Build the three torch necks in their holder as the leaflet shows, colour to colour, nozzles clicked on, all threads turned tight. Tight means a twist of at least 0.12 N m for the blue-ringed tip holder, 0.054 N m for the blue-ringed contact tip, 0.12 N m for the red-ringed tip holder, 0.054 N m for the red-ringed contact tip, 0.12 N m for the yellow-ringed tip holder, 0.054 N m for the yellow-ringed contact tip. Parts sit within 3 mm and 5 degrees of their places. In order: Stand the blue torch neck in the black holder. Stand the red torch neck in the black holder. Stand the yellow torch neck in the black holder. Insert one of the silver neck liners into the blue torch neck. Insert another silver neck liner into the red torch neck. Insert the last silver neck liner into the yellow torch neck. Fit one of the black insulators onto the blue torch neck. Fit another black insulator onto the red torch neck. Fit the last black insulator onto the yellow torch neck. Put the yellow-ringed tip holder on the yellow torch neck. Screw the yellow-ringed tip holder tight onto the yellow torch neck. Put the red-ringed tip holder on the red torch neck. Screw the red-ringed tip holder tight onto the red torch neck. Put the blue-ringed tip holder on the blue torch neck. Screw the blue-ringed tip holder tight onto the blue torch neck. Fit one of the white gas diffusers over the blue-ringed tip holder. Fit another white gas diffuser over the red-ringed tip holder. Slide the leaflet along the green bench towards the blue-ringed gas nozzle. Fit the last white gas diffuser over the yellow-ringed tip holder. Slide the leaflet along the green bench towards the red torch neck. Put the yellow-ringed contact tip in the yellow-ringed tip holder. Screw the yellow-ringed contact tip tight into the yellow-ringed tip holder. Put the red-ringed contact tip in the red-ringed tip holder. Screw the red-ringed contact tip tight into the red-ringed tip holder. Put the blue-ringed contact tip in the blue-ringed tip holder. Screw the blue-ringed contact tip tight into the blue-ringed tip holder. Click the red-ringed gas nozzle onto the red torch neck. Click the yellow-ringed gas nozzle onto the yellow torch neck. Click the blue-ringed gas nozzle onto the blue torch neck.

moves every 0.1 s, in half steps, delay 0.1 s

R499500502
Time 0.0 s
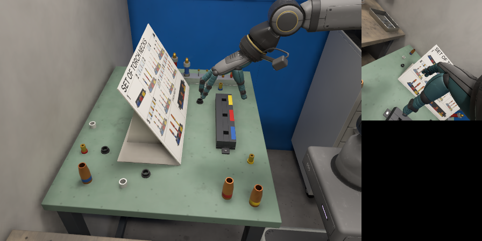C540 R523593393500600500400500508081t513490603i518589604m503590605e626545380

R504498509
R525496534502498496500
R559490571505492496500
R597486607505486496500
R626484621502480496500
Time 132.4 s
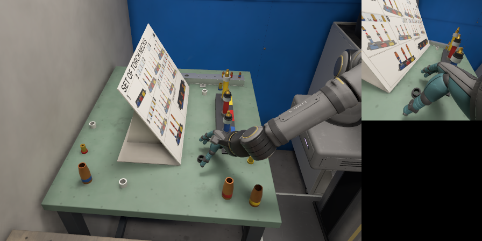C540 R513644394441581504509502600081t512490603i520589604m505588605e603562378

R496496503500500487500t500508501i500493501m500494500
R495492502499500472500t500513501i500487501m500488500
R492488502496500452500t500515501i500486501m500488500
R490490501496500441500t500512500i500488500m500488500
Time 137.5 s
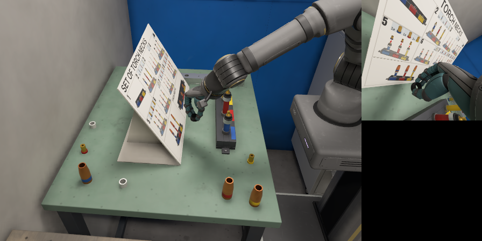C540 R507622417501600499428501569014t513524604i520551605m505552605e597539410

R532438622500416500500
R550440630501432503500
R567444632501452503500
R578452624
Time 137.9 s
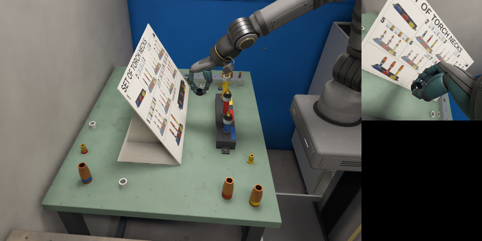C540 R514612437500600500406500534014t513524604i520551605m505552605e611532427

R585460612501496498500
R582472592501510498500
R579480577501518498500
R568490560501520498500
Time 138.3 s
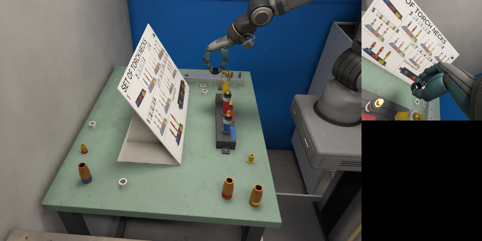C540 R528606453499600500406500534014t513524604i520551605m505552605e626530435

R557496547501518498500
R540504531499512497500
R526510519
R513510509
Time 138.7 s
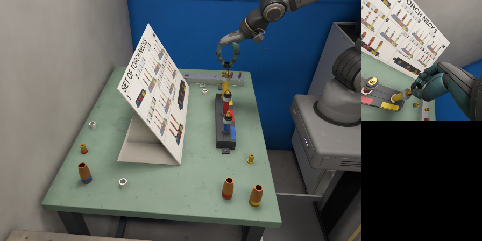C540 R537606460500600500409500542014t513524604i520551605m505552605e633531436

R504508505500502500500
hold
hold
hold
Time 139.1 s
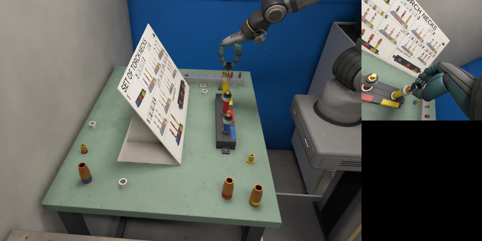C540 R537607460500600500410500543014t513524604i520551605m505552605e633531436

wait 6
R497500501
hold
hold
hold
R496502498504500502500
R496504495506500501500
R495510497502500492500
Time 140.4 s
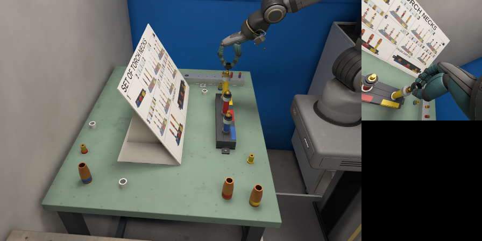C540 R537607460499600501410499543014t513524604i520551605m505552605e632531435

R493514501494500481500
R491518504489500474500
R488518505487500474500
R489518503490500481500
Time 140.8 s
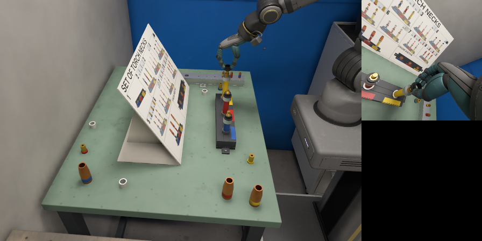C540 R536610460509600498410509543014t513524604i520551605m505552605e625530435

R492516502493500487500
R495514502
R499512502
R502508501
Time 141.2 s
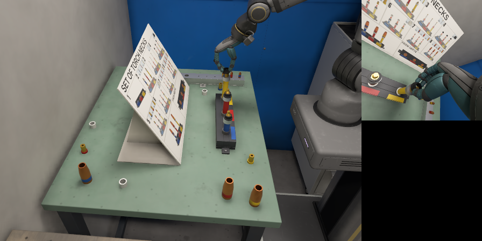C540 R535612460517598494411518542014t513524604i520551605m505552605e620530434

R505504498
R506502497
R509502496503500504500
R508502498504500509500
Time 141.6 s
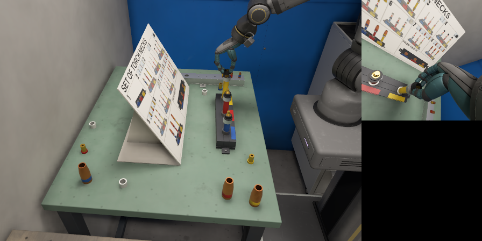C540 R536613459516599495411517542014t513524604i520551605m505552605e622530434

R508502498508500515500
R505504498509500521500
R504506497512500525500
R500508500511500522500
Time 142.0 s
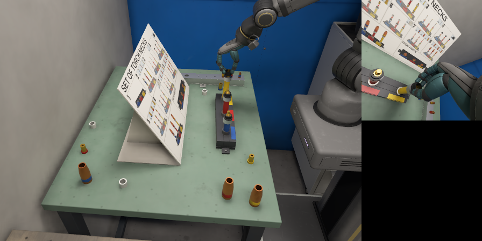C540 R537614459508600499410508543014t513524604i520551605m505552605e627530435

R497508501507500517500
R495510502
R495510502
Rt500508498m501496498
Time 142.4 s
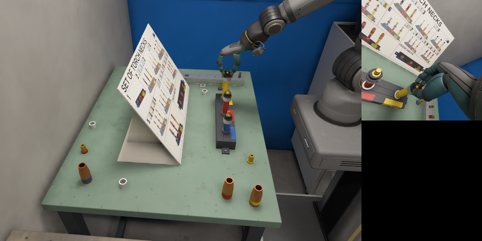C540 R536615459499600503410498543014t513524604i520551605m505552605e628530434

hold
R499502502
hold
hold
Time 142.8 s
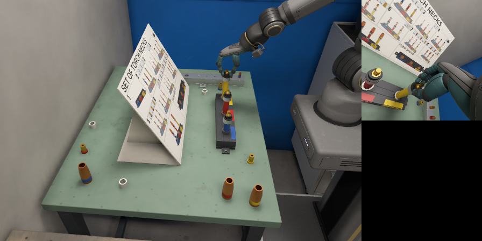C540 R536616459498600503410498543014t513524604i520551605m506552605e628530434

hold
Rt500504499i499498499m500498499
Rt501500500i500500501m500499500
Rt500499500i500501500m500501500
Rt500499500i500502500m500502500
Rt500498500i500502500m500503500
Rt500497500i500503500m500503500
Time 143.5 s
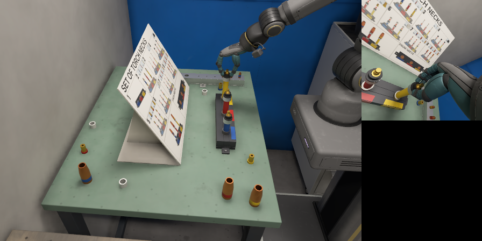C540 R536616460499600503410498543019t513522605i520553605m506554605e628530434

Rt500492500i500510500m500509500
Rt500494500
Rt500497500
Rt500499500
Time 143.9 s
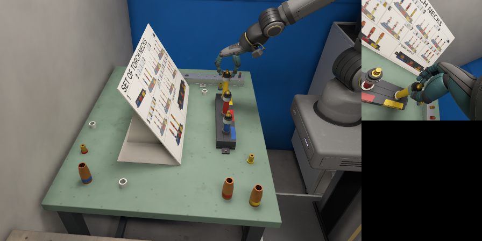C540 R536616460499600503410498543033t513516605i520561606m506562605e628530434

Rm499500500
hold
R500492500
R500480500
R500466500
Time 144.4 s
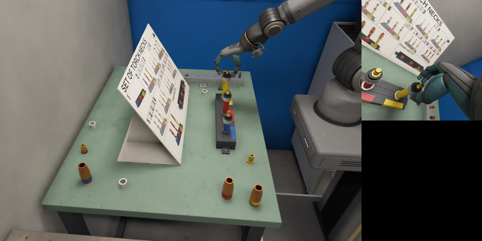C540 R536615459499600503410498543034t513516605i520563606m505562605e629530434

R499458502
R499460502
R497468501
R497478501
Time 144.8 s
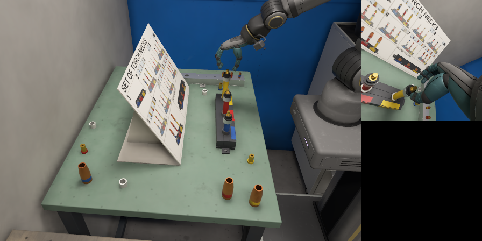C540 R536608459499600503410498543034t513516605i520563606m505562605e632531435

hold
hold
hold
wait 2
R485484494500496500500t500501500i500499500
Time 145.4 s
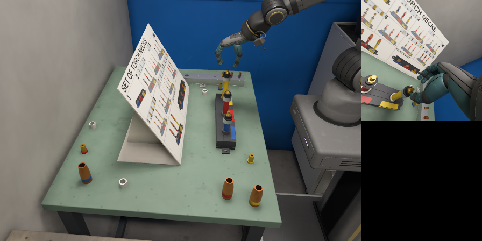C540 R536607459499600503410498543034t513516605i520563605m505562605e633531435

R466472484500492500500t500506499i500497499m500498499
R435466465500478500500t500503500i500497500m500498500
R410472444500464500500i500499500m500499500
R396486419500446500500t500505499i499497500m500498500
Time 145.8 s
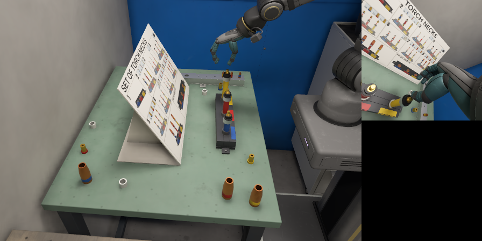C540 R526602453499600502405498530029t513519604i520560605m505561605e627530435

R401498398498432499500t500499500i500499500m500501500
R422514380498422499500t500504500i500498500m500498500
R449526372497416501500t500499500
R486538367497414501500t500502500m500499500
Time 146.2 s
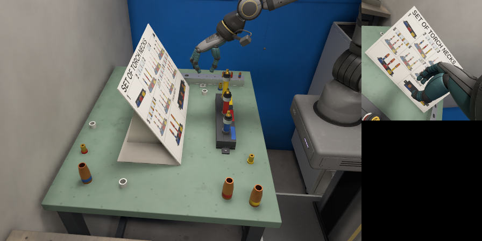C540 R514604437499600502400500493025t513521604i520558605m505559605e613531429

R520546367497414501500t500499500m500499500
R552554371498418499500i500501500
R576560377498424499500
R595566388498432499500
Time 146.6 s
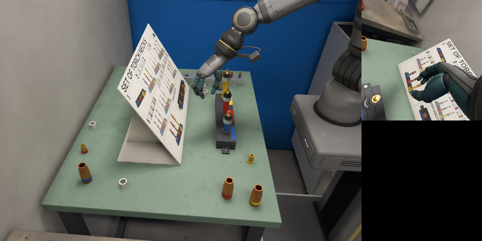C540 R521613413499600501417500445025t513521604i520559605m505559605e611531428

R606572398498440499500
R609574413498450499500
R604574427499458497500
R591574442499470497500
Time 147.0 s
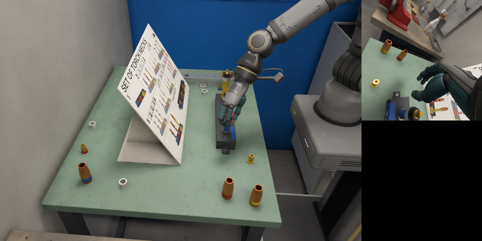C540 R537624399499600500434499425025t513521604i520559605m505559605e615531428

R576572457499478497500
R557568470499486497500
R539560483
R522550489500496500500
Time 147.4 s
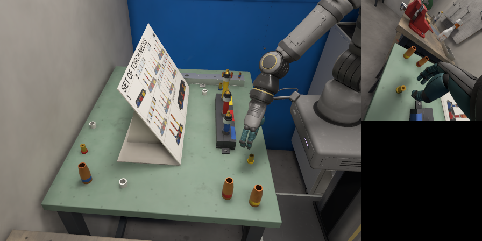C540 R548635393500600500442500419025t513521604i520559605m505559605e613531426

R511536497
R503522499
R502510501
R499504502
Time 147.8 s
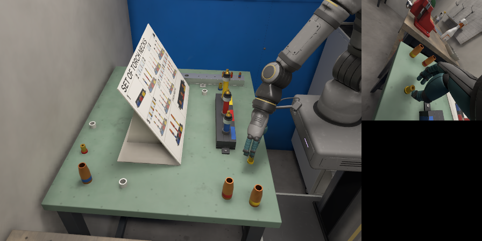C540 R549640392500600500442500418025t513521604i520559605m505559605e609532424

hold
R499500502
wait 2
R500516500
R500530500
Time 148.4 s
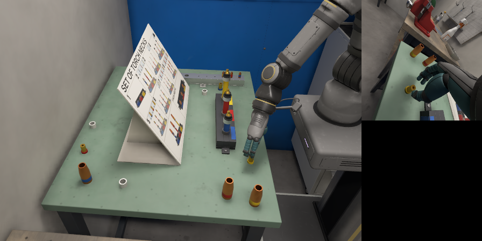C540 R549641392500600500442500418025t513521604i520559605m505559605e609532424

R500538500
R499532502
R499520502
hold
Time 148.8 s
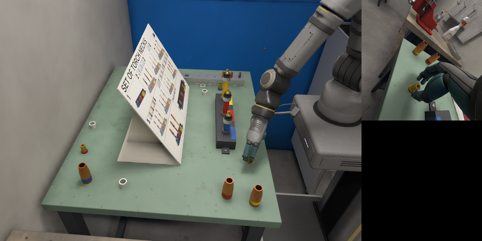C540 R549647392500600500442500418025t513521604i520559605m505559605e604534422

hold
Re500502491
hold
hold
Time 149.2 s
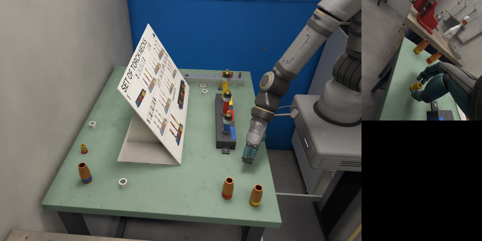C540 R549647392500600500442500418025t513521604i520559605m505559605e604534421

hold
R499500502
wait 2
Rt500504500i500495500m500496500
hold
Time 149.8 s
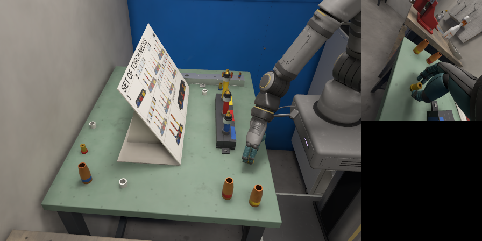C540 R549647392500600500442500418022t513522604i520557605m505557605e604534420

Ri500495500m500496500
Rt500503500i500495500m500496500
Rt500503500i500495500m500496500
Rt500503500i500495500m500496500
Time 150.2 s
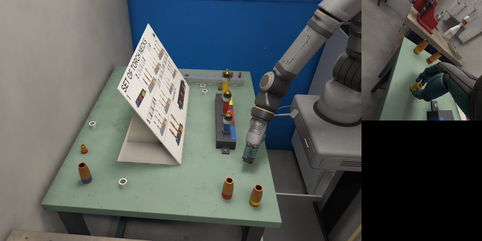C540 R549647392500600500442500418013t513526604i520551605m505552605e604534420

Rt500503500i500495500m500496500
Rt500503500i500494500m500496500
Rt500499500i500500499m500496500
Rt500501500i499498499m501500500
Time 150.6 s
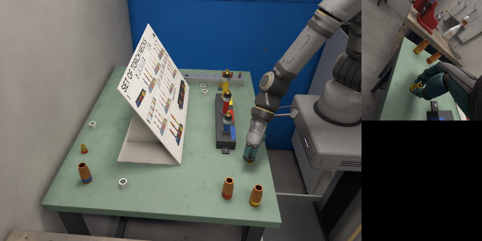C540 R549647392500600500442500418010t513526605i520548606m505548605e604534420

Rt500506499i499497499m500499499
Rt500506498m500500499
R499488502m500499499
R498468504t501504499
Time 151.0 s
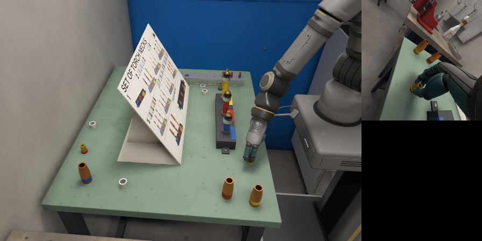C540 R549647392500600500442500418008t512528604i520548606m505549605e604534420

R495440513500494500500m500498499
R493414530500486500500
R487398557500474500500
R484394584500460500500
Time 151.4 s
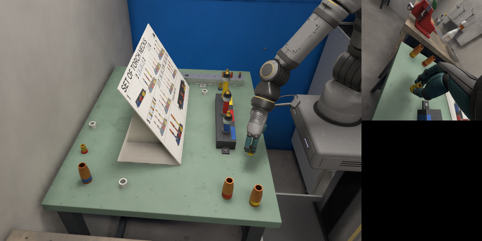C540 R548632397499600499450499413008t513527604i520547606m505549605e613531426

R480400608501448498500t501505499
R478408625501440498500i499496499
R478418632502434496500
R477428635501430498500
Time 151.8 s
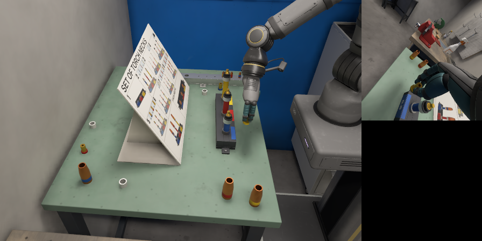C540 R545619414499600500477499403008t513528604i520547606m505549605e614531430

R477434635501426498500
R474442636501426498500
R475448630501428498500
R477458622501434498500
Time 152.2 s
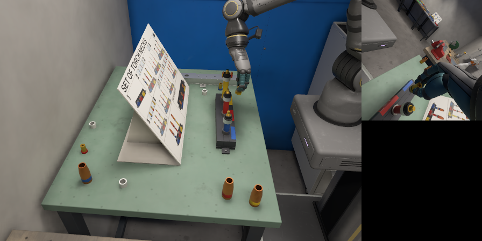C540 R541609436500600500517500402008t513527604i520547606m505549605e600535430

R479466609500440500500
R481474597498448499500
R484482584498456499500
R487490570500464500500
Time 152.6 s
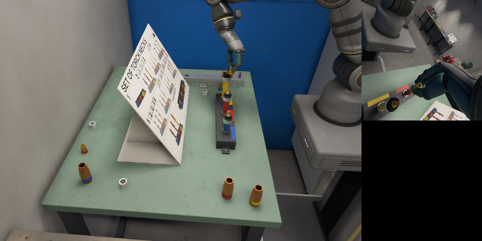C540 R538603454500600500549499413008t513527604i520547606m505549605e588542434

R489498553500474500500
R493506535e483516523
R496510520500494500500e494508519
R497508510e502502517
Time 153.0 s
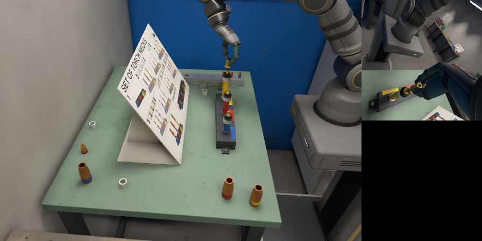C540 R537604460500600500557500418008t513527604i520547606m505549605e584545438

hold
hold
R500500500
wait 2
Rt502506499m500498500
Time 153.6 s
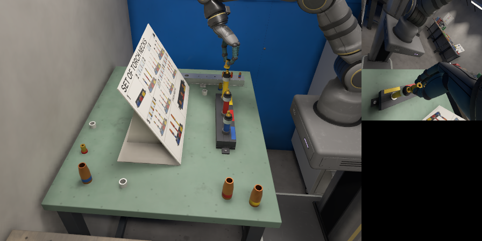C540 R536605460500600500557500418008t513527605i520547606m505549605e584545439

hold
hold
hold
R501502498504500493500
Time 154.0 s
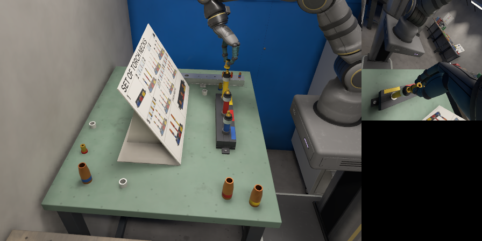C540 R536605460500600500557500418008t513528605i520547606m505549605e584545439

R500504496508500486500
R498508495509500484500
R497510496508500486500
R498510499
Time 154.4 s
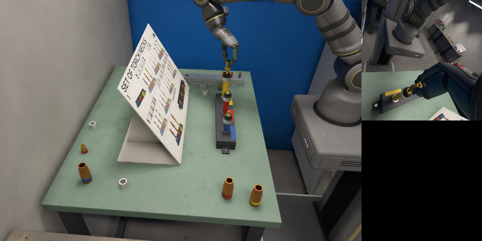C540 R537606459508600504557499418008t513528605i520547606m505549605e582547439

R500510500
R500510500
R500512500
R500512500
